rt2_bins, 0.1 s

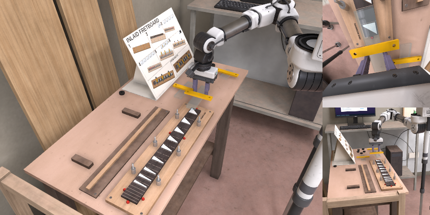R 600 16 76, 0 -1 -100, 99 12 0, 37. Base. Camera 175 887 753, 46 -64 -62, -82 -57 -2

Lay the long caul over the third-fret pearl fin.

0 125 147 128 128 128 128 254 128 128 128
